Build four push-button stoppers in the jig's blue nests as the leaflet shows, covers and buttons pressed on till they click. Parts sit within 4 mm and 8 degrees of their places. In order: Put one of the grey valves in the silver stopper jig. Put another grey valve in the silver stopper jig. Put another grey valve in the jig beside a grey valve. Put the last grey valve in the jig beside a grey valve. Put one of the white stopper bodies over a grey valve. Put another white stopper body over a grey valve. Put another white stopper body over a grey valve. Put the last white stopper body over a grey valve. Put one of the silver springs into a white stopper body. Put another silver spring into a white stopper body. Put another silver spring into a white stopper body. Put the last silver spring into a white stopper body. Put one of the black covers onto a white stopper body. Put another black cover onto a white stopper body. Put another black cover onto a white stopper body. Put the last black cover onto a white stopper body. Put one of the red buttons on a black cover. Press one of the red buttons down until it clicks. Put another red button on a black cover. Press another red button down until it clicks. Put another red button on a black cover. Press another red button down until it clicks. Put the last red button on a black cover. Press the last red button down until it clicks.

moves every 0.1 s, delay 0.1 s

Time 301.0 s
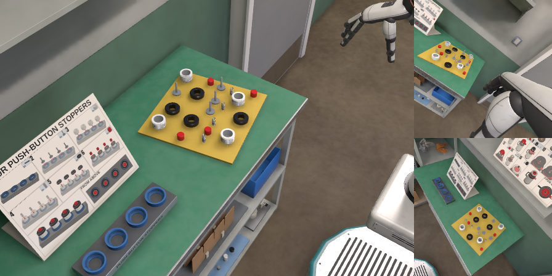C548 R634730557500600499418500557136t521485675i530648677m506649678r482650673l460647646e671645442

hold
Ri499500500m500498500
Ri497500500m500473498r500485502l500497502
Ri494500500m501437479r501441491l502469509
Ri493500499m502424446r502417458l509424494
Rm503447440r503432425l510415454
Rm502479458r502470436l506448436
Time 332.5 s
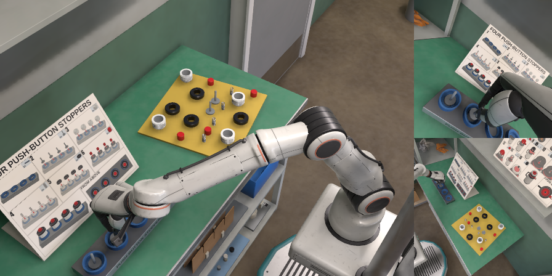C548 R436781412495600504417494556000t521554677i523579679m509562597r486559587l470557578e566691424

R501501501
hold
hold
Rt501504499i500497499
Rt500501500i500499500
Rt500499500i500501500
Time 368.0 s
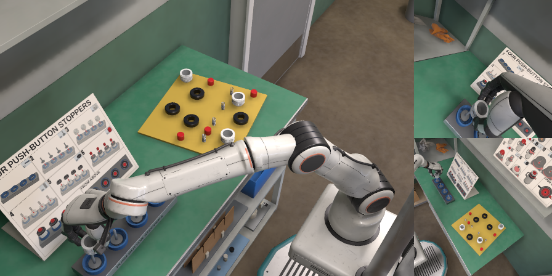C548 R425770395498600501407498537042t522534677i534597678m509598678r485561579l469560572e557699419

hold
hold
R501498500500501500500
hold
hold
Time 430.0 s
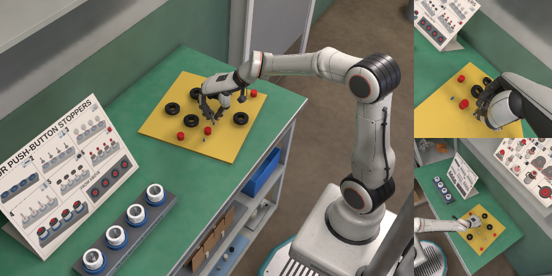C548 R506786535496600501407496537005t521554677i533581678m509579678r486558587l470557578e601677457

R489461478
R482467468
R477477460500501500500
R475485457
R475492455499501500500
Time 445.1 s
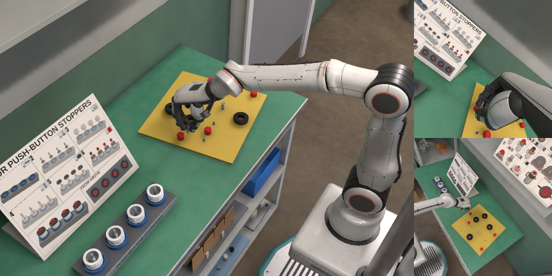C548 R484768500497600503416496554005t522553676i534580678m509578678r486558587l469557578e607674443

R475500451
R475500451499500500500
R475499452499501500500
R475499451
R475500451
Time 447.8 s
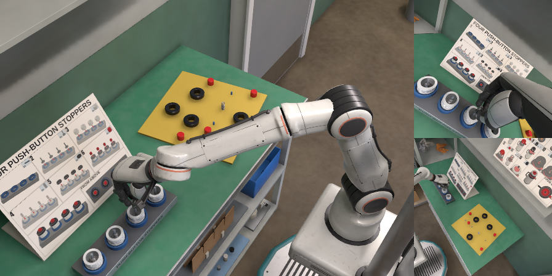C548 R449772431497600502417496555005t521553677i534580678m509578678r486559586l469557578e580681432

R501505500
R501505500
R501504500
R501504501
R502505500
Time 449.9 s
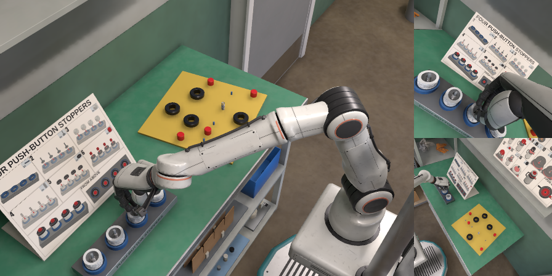C548 R449780431497600502417496555010t521550677i534582678m509581678r486559586l469557578e578682432

Ri500506500l501499503
Rl501498504
Rr500500503l501499503
Rl500500503
Rr499500503
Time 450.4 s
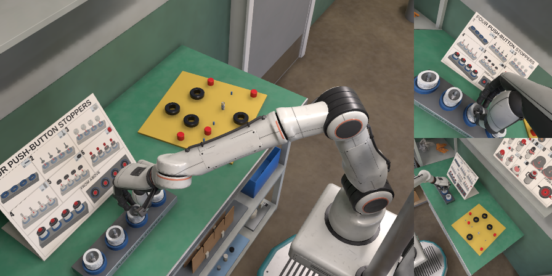C548 R449780431497600502417496555024t521544677i534589678m509589678r486558590l470555583e578682432

R502495501r499499502
R503487502r500499502
R510484512
R521489527
R530495538
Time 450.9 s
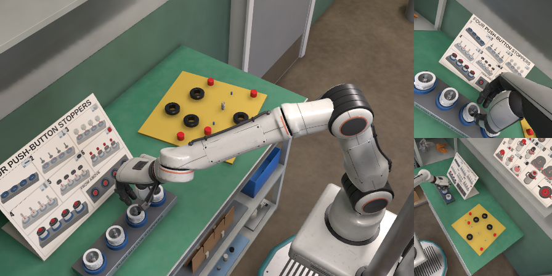C548 R452775434497600503417496555024t521544677i534589678m509589678r486557593l469556584e581681433

R533498543
R533498544
R532499545501499499500
R530499545
R529499546500499500500
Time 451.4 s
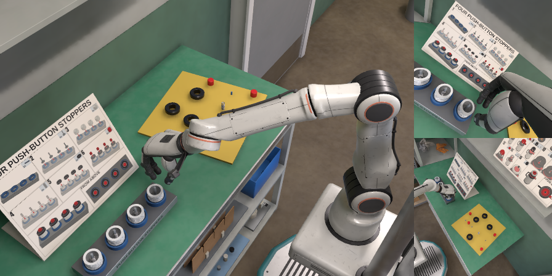C548 R469775458497600502416496554024t521544677i534589678m509589678r486557593l469556584e597676439

R528499548
R527499548
R526499548501500499500
R526499549501499499500
R525498549
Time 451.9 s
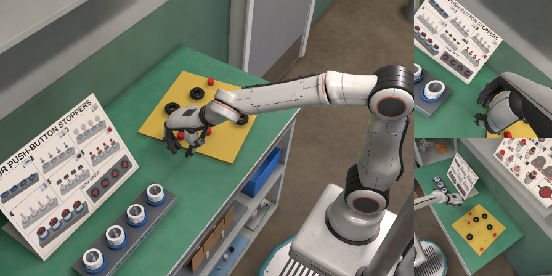C548 R483775484497600502415496553024t521544677i534589678m509589678r486557593l469556584e607674441

R525499549
R525499549501499500500
R525499550
R524499550501499500500
R524500548
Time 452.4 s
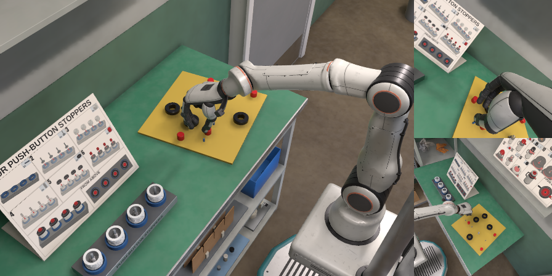C548 R495774512496600501414496551024t521544677i534589678m509589678r486557593l469556584e609674443

R524500549
R525500550501499499500
R525501549
R524504548
R523508546501500500500
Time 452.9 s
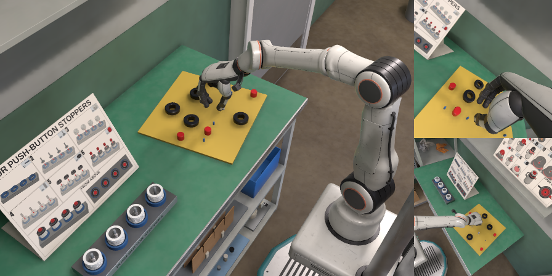C548 R508775539497600501413497550024t521544677i534589678m509589678r486557593l469556584e605675451

R521513543
R517517533
R509519518
R504514506
hold
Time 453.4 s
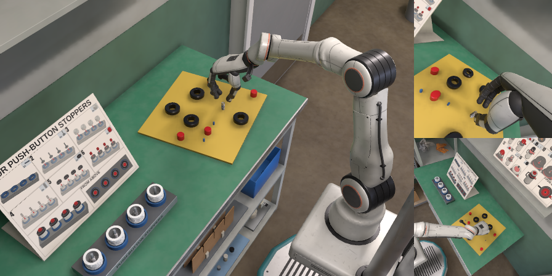C548 R515784556497600501413497549024t521544677i534589678m509589678r486557593l469556584e600679463

hold
hold
hold
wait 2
R500500498
hold
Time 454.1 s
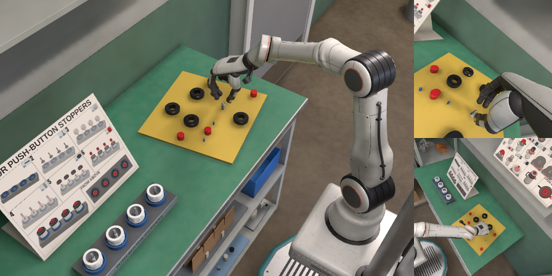C548 R515784556497600502413496550024t521544677i534589678m509589678r486557593l469556584e600679463

R500499499
hold
hold
R500508499
R500516499
R500519500
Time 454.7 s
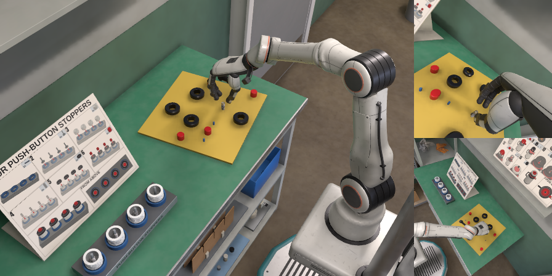C548 R515785556497600502413496550024t521544677i534589678m509589678r486557593l469556584e600679464

R501514500
R501507500
hold
R501499499
hold
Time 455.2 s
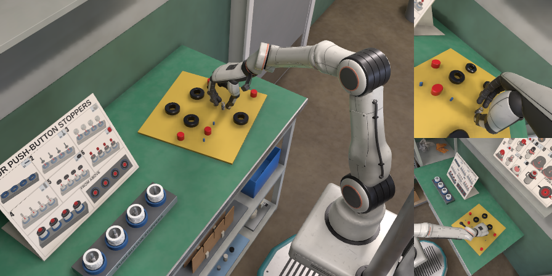C548 R515792556497600502413496549024t521544677i534589678m509589678r486557593l469556584e598680466

Rt500505500i500497500m500496500
Rt500507500i500495500m500494500
Rt500507500i500495500m500494500
Rt500506500i500495500m500494500
Rt500506500i500495500m500494500
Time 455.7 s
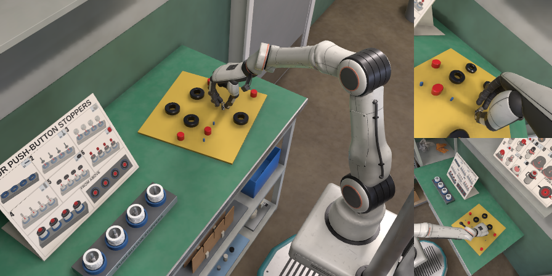C548 R515792556497600502413496549013t521550677i534584678m509584678r486557593l469556584e598680466

Rt500506500i500494500m500494500
Rt500501499i500494500m500499499
Ri500494500
Rt500507498i499499499m499495498
Rt501510498r500500497l501500497
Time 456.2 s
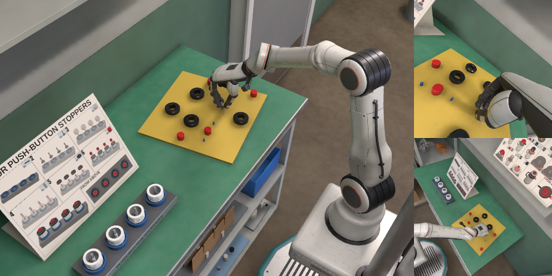C548 R515792556497600502413496549006t521552677i534577679m509580678r486557593l469556584e598680466

Rr500500496
R500497500t500508498i500498499r500500496l501501496
R500495500t500507498r500501496l500501497
R500488499
R500479498
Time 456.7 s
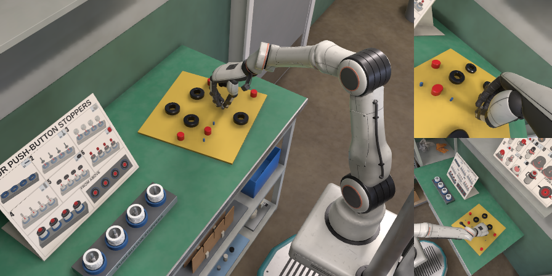C548 R515791556497600502413496549003t522554677i534579678m509579679r486558588l470556580e598680466

R497467494
R494459487
R488461475
R483470464
R479479457
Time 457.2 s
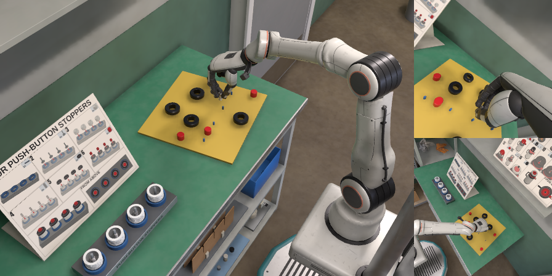C548 R512775550496600502413496550003t521555677i534579678m509579679r486558587l470557579e602677457

R477486454
R476492454
R476497453499501500500
R476499453
R476499452499501501500
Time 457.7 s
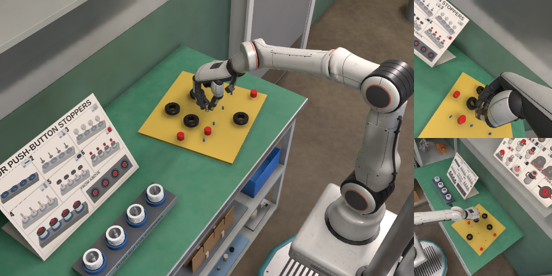C548 R500768525497600502414496550003t521555677i534579678m509579679r486558587l470557579e607675446

R476499452
R477499453499501500500
R476500453499501500500
R476500453499501500500
R476499453499501500500
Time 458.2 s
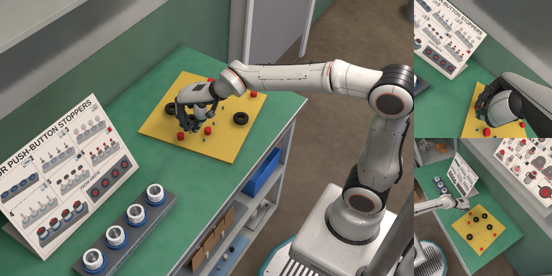C548 R487768499497600503415496552003t521555677i534579678m509579679r486558587l470557579e609674442

R476499453499501501500
R476500453499501501500
R477500453
R477500453499501500500
R477500453
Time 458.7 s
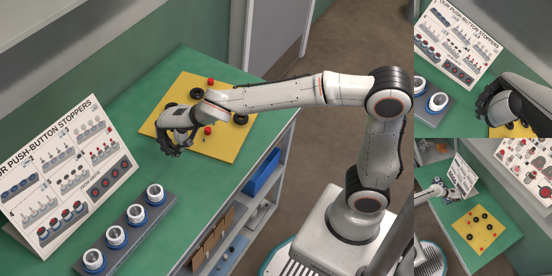C548 R474768473497600503416496554003t521555677i534579678m509579679r486558587l470557579e604675441

R477501455
R480503460
R486505472
R492507484
R497504493499500501500
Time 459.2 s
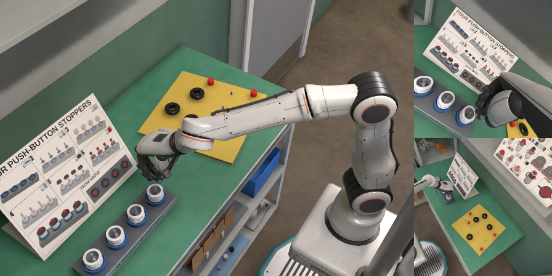C548 R463770451498600503417496555003t521555677i534579678m509579679r486558587l470557579e594677438

R500501498
hold
hold
hold
hold
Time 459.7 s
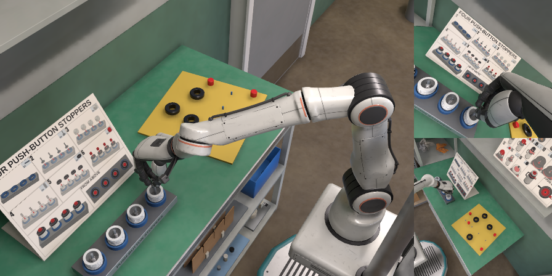C548 R462771449497600502417496555003t521555677i534579678m509579679r486558587l470557579e593677438

R502499502
hold
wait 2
R502500501
R502502501
R501504501500501500500
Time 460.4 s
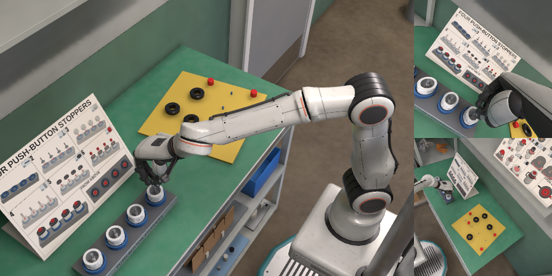C548 R462771449497600502417496555003t521555677i534579678m509579679r486558587l470557579e593677438

R501505501
R501505501
R502505501
R502505500
R501504500
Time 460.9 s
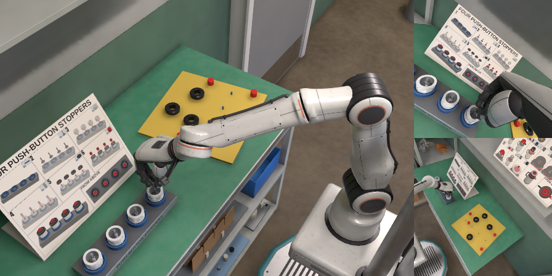C548 R462774450497600502417496556003t521555677i534579678m509579679r486558587l470557579e592677438

R501504500
R501504501
R501505501
R501505501
R501505500
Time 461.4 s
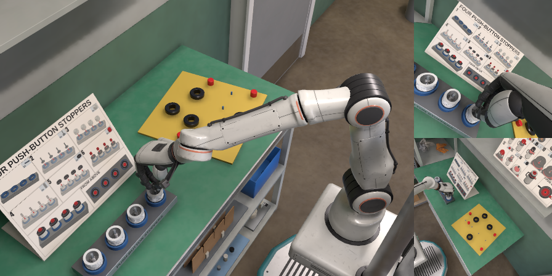C548 R462777450497600502417496556003t521555677i534579678m509579679r486558587l470557579e591677438

R501504500
R501503500
hold
hold
R502499501
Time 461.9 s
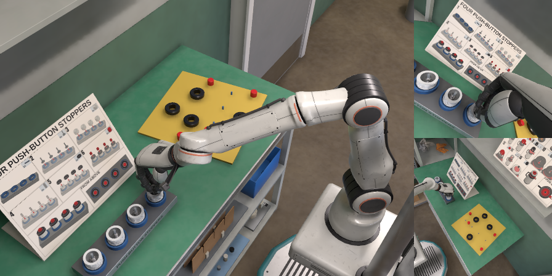C548 R462780449497600502417496556003t521555677i534579678m509579679r486558587l470557579e590678437

hold
hold
Rt499504499m500497499r500500499l500500499
Rt500501500i500499500m500499500
Rt500499500i500501500m500501500r500500501l500500501
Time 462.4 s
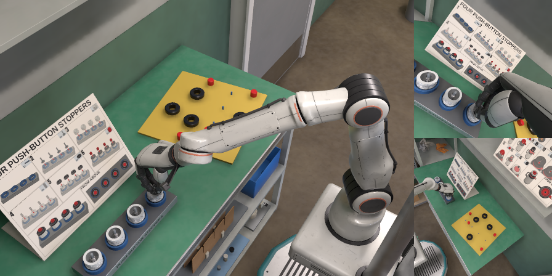C548 R462780450497600502417496556003t521555677i534579678m509579679r486558587l469557579e590678438

Rt500499500i500502500m500501500r500500501l500500501
Rt500498500i500503500m500502500
Rt500498500i500503500m500503500
Rt500494500i500505500m500506500r500500501l501500501
Rt500490499i499510500m500510499r500500503l501500502
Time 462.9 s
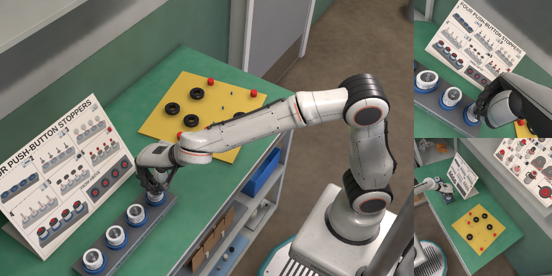C548 R462780450497600502417496556008t521552678i535582678m509581679r486558587l469557579e590678437

Rt500486499i499514500m500513499l500500502
Rt500484499i499516500m500515499r499500503l500500502
Rt500484500i500517500m500516500r499500503l500500502
Rt500484500i500516500m500516500
Ri500509500r500499502l501499502
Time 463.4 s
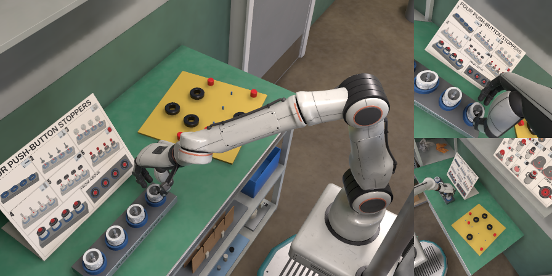C548 R462780450497600502417496556049t521532677i534602678m509601678r486558592l469557582e590678438

hold
hold
hold
R501498501
R501491502
R502484506
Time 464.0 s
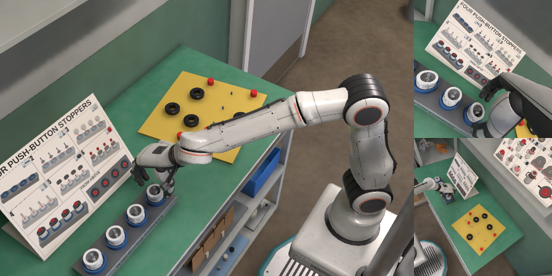C548 R462780450497600502417496556069t521521677i534611678m509612678r486557594l470556584e590678438

R503486523500499500500
R504494541500497500500
R504498552500496500500
R505498554500497500500
R505498554500496500500
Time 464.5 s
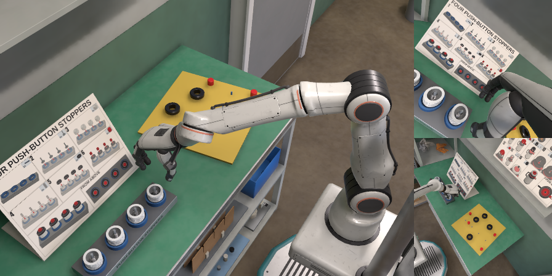C548 R463775465498600502415497553069t521521677i534611678m509612678r486557594l470556584e593677441

R505498555500495501500
R506498554501496501500
R506499554501496500500
R505498554501495500500
R505499555501495501500
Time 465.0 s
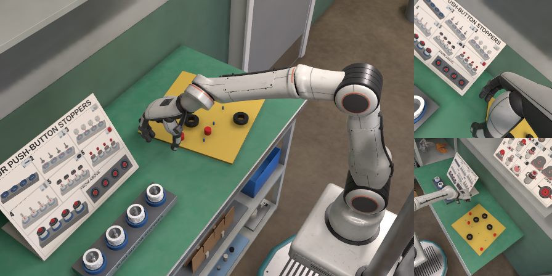C548 R464775494498600501411497545069t521521677i534611678m509612678r486557594l470556584e590678448

R506499555500495501500
R506499554500495500500
R505500554501495500500
R505501553501496501500
R506504553501496501500
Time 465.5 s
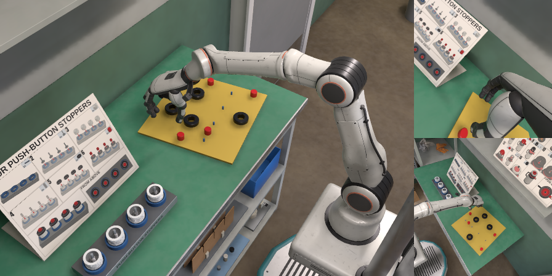C548 R466775524498600501407498536069t521521677i534611678m509612678r486557594l470556584e583683461

R505508552501497500500
R504516547500498500500
R504522538500499501500
R503523523
R502519509
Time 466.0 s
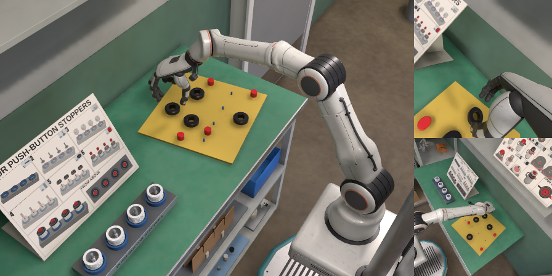C548 R468782550498600500405498530069t521521677i534611678m509612678r486557594l470556584e575693477

R501510501
hold
hold
hold
hold
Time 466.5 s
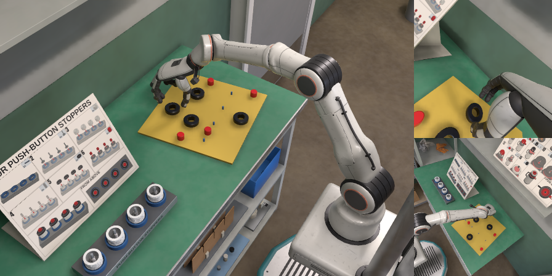C548 R468787553497600500405497530069t521521677i534611678m509612678r486557594l470556584e574695479

R500499499
R500499498
hold
hold
hold
R501508500
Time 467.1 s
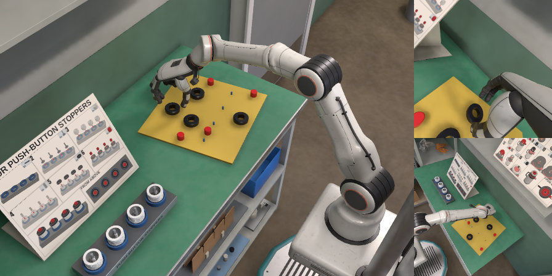C548 R468787553497600500405497530069t521521677i534611678m509612678r486557594l470556584e574695478

R501517500
R501519500
R501514500
R501508499
hold
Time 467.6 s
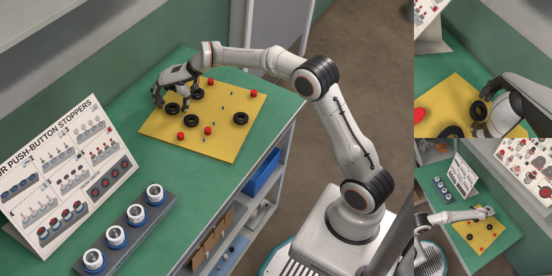C548 R468794553498600500405498530069t521521677i534611678m509612678r486557594l470556584e573697480

hold
Rt500504500i500497500m500497500
Rt500507500i500495500m500495500
Ri500495500m500495500
Rt500504500i500495500m500495500
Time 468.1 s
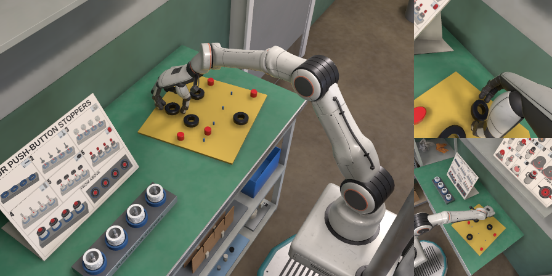C548 R468795553497600500405497530060t521526677i534608678m509608678r486557594l470556584e573697480

Rt500504500i500495500m500495500
Ri500495500m500495500
Rt500504500i500495500m500495500
Rt500505499i500497499m500498499
Rt501517497i499493499m500493498r500501497l500500497
Rt502529493i499488497m500488496r500500496l501500496
